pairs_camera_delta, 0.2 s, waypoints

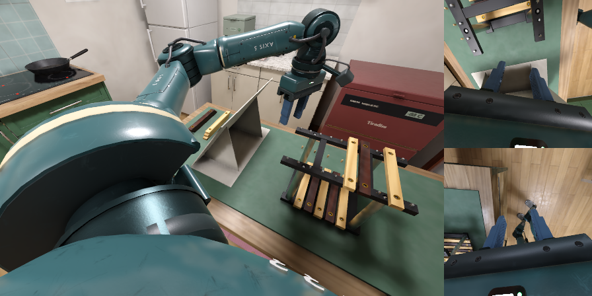R 513 330 9, -1 73 69, -24 66 -71, 46. L 196 -88 496, 1 73 68, -84 38 -39, 46. Base. Head 57 43. Camera 569, 0 -73 -68

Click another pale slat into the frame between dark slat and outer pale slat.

R: rotation rx=+0.0 ry=+0.0 rz=+0.0 | L: position x=-57 y=-30 z=+16 rotation rx=+0.0 ry=-11.0 rz=-9.5 | base forward=+0 left=+0 turn_left=+0.0 | head pan=-0.1 tilt=+0.0
